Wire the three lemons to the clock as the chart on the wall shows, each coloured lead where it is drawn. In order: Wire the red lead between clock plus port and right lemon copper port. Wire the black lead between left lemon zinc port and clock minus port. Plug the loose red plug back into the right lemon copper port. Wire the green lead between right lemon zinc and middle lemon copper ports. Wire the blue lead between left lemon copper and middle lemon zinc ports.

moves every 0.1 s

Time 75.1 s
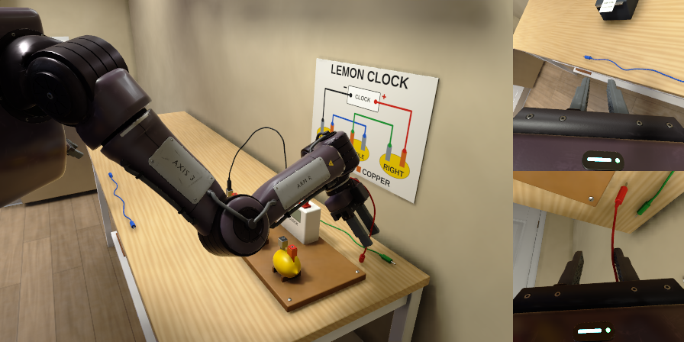C523 R564612425554577467553500585046e489574377 L364595517515563576564552444026e276563433

hold
R499500501500496500500
R499501502500491499500
R500502502499487497500
R501502503499484496500
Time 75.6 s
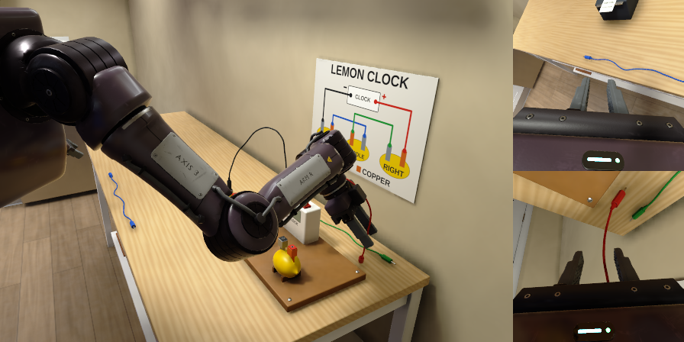C523 R564614426561575474539500592046e492571371 L364595517515563576564552444026e276563433

R501503503499483497500
R500503503499483498500e520467471
R499503504500483497500
R499503504500482497500
R500503503500482497500
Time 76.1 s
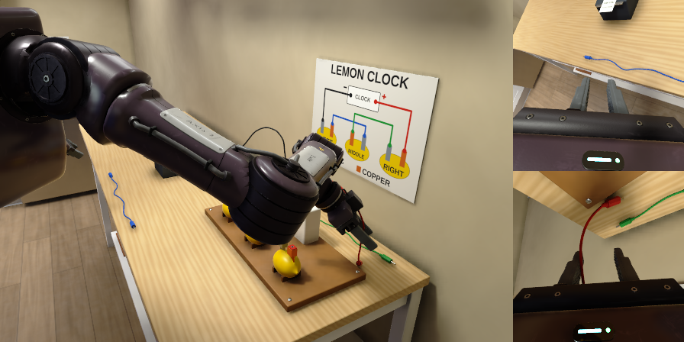C523 R565616428570571495507500600046e503551355 L364595517515563576564552444026e276563433

R500503503501483497500
R499502503501483497500
R499501503501484497500e516441511
R496503506501484497500e516435532
R496504505501484498500e511446536
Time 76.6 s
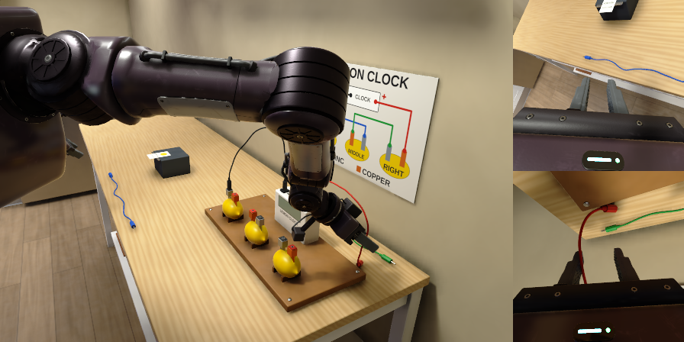C523 R564619431572567518476500597046e512519359 L364595517515563576564552444026e276563433

R499502501501485497500e503462525
R499500500501484497500
R498502501502483497500
R498502502502483497500
R498502502502484497500
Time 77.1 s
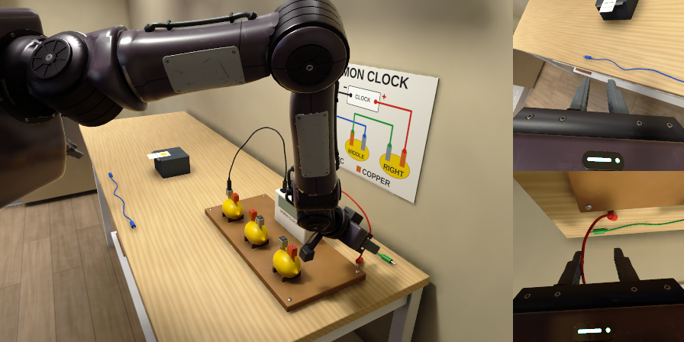C523 R564620432567563539450500587046e513506370 L364595517515563576564552444026e276563433

R498501503502486497500
R498501501501490498500
R498500500501493499500
R498499500501496499500
hold
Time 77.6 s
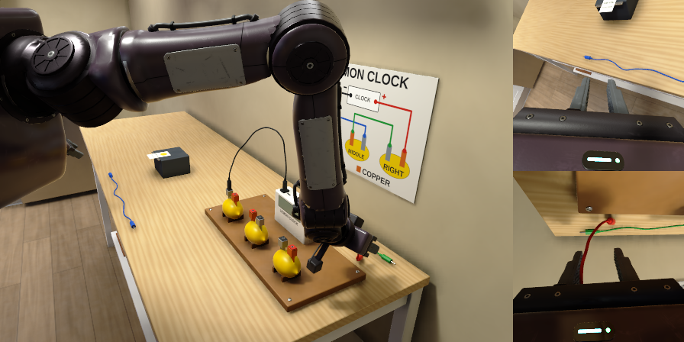C523 R563621432561560552435500576046e513507371 L364595517515563576564552444026e276563433

hold
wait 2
R495495496500499501500
R491491492500498501500
R487486489499497501500
R484484485498496501500
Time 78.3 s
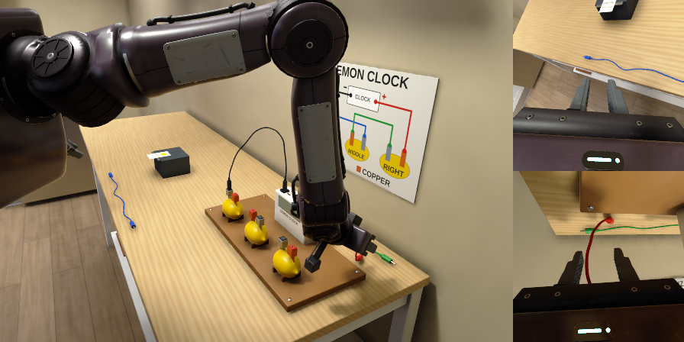C523 R561619430559561553434499575046e513501374 L364595517515563576564552444026e276563433

R483483484498496501500e493475516
R484483483498496502500e492476516
R486483483498495502500e492478513
R487483483498494502500e492481511
R490485485498494502500
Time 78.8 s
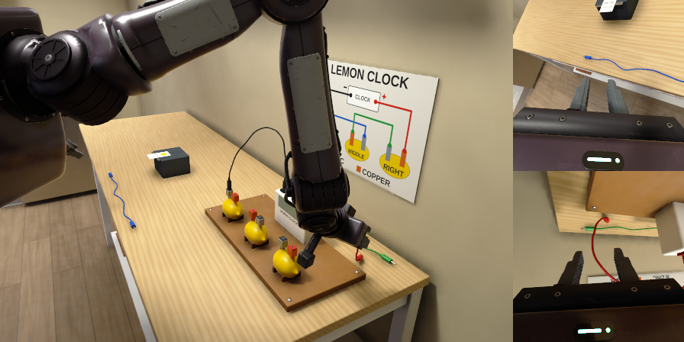C523 R552609421551566555427500568046e508488382 L364595517515563576564552444026e276563433

R492487489498495502500
R494491492499497501500
R496494495499498501500
R497497497
hold
